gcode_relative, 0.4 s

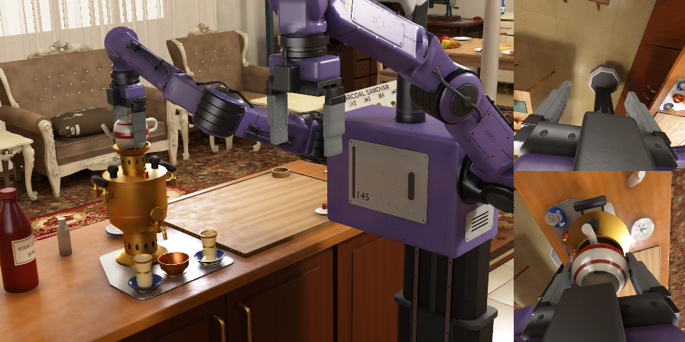R 347 -593 1256, 0 0 -100, -15 -99 0, 86. L 561 169 1409, 0 0 -100, 0 -100 0, 94. Base. Camera 1324 869 1684, -66 -69 -29, -72 70 -3

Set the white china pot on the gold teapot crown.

T1 G91 G1 X0.2 Y-0.2 Z-8.6 A0.0 B0.0 C0.0 S80.7
